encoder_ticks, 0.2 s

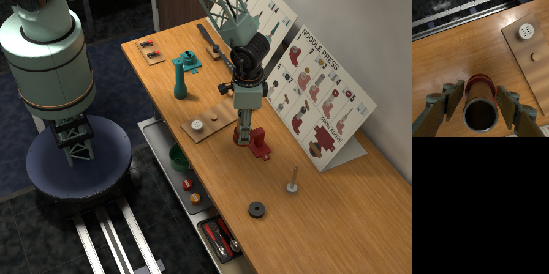R joints 57 45 99 1 36 -32, 467 -675 927, 0 0 -100, 44 90 0, 68. Torso joints 161. Camera -124 -1591 2241, 28 56 -78, 90 -44 0
2699,2558,3174,2054,2460,1686,68,161

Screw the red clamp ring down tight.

2699,2558,3173,2054,2462,1465,68,161
